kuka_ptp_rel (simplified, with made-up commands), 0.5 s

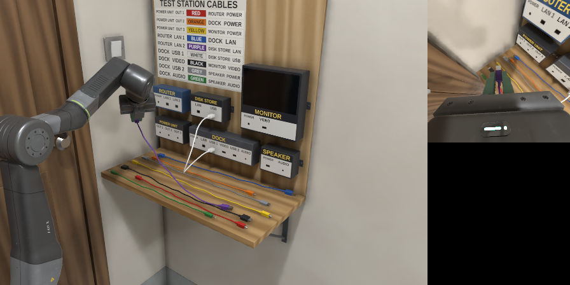R joints -15 14 54 29 78 -39, 567 183 1036, 38 59 -71, 84 -55 0, 14. Torso joints 125. Base. Camera -201 -777 1426, 72 58 -37, 63 -78 0

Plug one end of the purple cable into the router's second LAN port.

PTP_REL {A1 -5.07, A2 4.76, A3 -3.48, A4 -16.63, A5 -9.50, A6 22.95}
GRIP(0.0)
